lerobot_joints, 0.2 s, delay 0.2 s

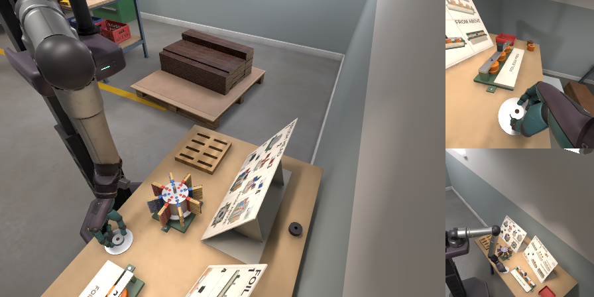R joints 13 88 -1 102 33 -52 47, 462 -165 871, 43 7 -90, 15 -99 0, 17, tips 15 24 125, 15 69 125, 6 43 74, -10 40 66, -22 39 59. Torso joints 968. Base. Camera 925 -215 1625, -46 54 -71, 74 67 3
{"j1.pos": 13.0, "j2.pos": 87.9, "j3.pos": -0.6, "j4.pos": 102.0, "j5.pos": 32.5, "j6.pos": -51.9, "j7.pos": 47.3, "grip.pos": 18, "thumb_x.pos": 15.2, "thumb_y.pos": 23.8, "thumb_z.pos": 124.5, "index_x.pos": 15.4, "index_y.pos": 69.1, "index_z.pos": 125.4, "middle_x.pos": 6.2, "middle_y.pos": 43.4, "middle_z.pos": 74.2, "ring_x.pos": -9.8, "ring_y.pos": 40.2, "ring_z.pos": 65.6, "little_x.pos": -21.6, "little_y.pos": 39.0, "little_z.pos": 59.3, "t1.pos": 967.9, "forward.pos": 0.0, "left.pos": 0.0, "turn_left.pos": 0.0}

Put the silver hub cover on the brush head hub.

{"j1.pos": 13.0, "j2.pos": 84.9, "j3.pos": -0.6, "j4.pos": 104.9, "j5.pos": 32.5, "j6.pos": -51.7, "j7.pos": 47.2, "grip.pos": 0, "thumb_x.pos": 17.1, "thumb_y.pos": 46.1, "thumb_z.pos": 118.1, "index_x.pos": 18.7, "index_y.pos": 46.7, "index_z.pos": 118.2, "middle_x.pos": 6.3, "middle_y.pos": 43.5, "middle_z.pos": 69.0, "ring_x.pos": -9.8, "ring_y.pos": 40.1, "ring_z.pos": 60.4, "little_x.pos": -20.1, "little_y.pos": 40.1, "little_z.pos": 55.1, "t1.pos": 968.0, "forward.pos": 0.0, "left.pos": 0.0, "turn_left.pos": 0.0}
